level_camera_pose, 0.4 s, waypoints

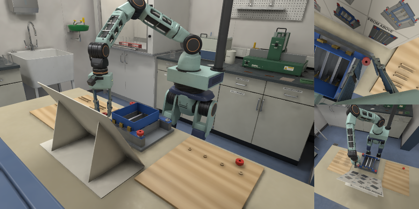R -235 431 886, 1 100 -2, -100 1 -2, 38. Base. Camera 521, 1 40 92, 100 -3 0
R441608472501600498400501498038 B500500500

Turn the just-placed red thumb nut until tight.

R441608472501600498437499422038
